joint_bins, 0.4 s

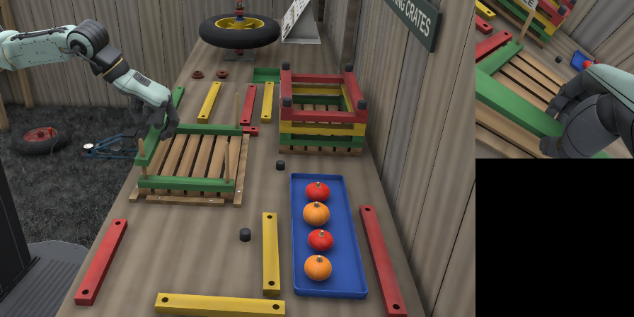R joints 8 -3 107 12 -69 -19, 551 -10 957, 0 1 -100, 99 17 0, 24, tips 19 33 149, 31 76 150, 8 77 150, -14 52 67. Torso joints 836. Base. Camera 1001 -929 1483, -22 83 -52, 97 25 0

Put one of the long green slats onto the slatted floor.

128 126 107 130 150 123 21 128 128 128 128 128 128 128 128 128 128 128 128 128 128 128 128
